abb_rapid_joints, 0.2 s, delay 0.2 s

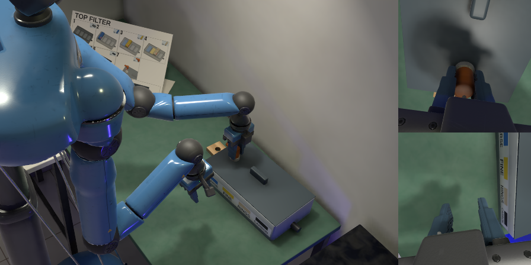R joints -15 -9 127 0 -105 -89, 400 -130 163, 24 6 -97, 94 24 24, 40. L joints -21 37 58 0 -94 -55, 606 10 119, 1 0 -100, -97 -24 -1, 27. Torso joints 760. Base. Camera -127 -1035 1461, 35 62 -70, 90 -44 5
T_ROB_R: MoveAbsJ [-15.3,-8.5,127.2,-0.4,-104.7,-89.5], vmax, fine, tool0;
T_ROB_R: g_MoveTo 39.6;
T_ROB_L: MoveAbsJ [-21.3,36.5,57.9,-0.1,-94.1,-54.8], vmax, fine, tool0;
T_ROB_L: g_MoveTo 26.7;
Set_torso [759.6];
Set_base [0.0,0.0,0.0];

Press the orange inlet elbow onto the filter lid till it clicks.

T_ROB_R: MoveAbsJ [-15.3,-8.5,127.4,-0.4,-104.8,-89.4], vmax, fine, tool0;
T_ROB_L: MoveAbsJ [-21.5,36.0,59.3,-0.7,-95.4,-54.6], vmax, fine, tool0;
T_ROB_L: g_MoveTo 46.7;
Set_base [0.0,0.1,0.0];
